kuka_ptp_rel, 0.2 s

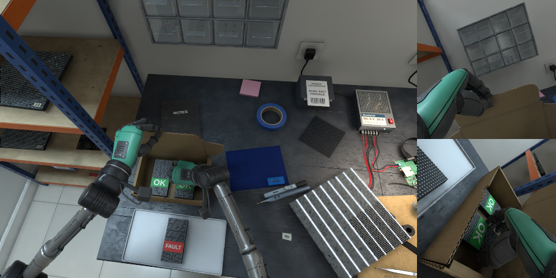R joints 54 19 -44 69 69 -63 -71, 607 -43 17, 29 1 -96, 1 100 1, 65, tips 12 10 125, 20 93 125, 4 87 126, -13 87 122, -27 84 109. L joints 49 18 -40 106 -5 -57 59, 646 10 275, 63 -32 -70, -76 -9 -64, 0, tips 15 -41 124, 20 -53 126, 3 -53 125, -13 -53 123, -28 -57 110. Torso joints 219. Base. Camera 350 -191 862, 44 10 -89, 11 -99 -5

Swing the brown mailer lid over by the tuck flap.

R: PTP_REL {A1 0.01, A2 -0.03, A3 0.00, A4 -0.08, A5 0.01, A6 0.01, A7 -0.04}
R: GRIP(64.9)
L: PTP_REL {A1 -5.57, A2 0.90, A3 -0.32, A4 1.74, A5 -12.02, A6 8.17, A7 4.97}
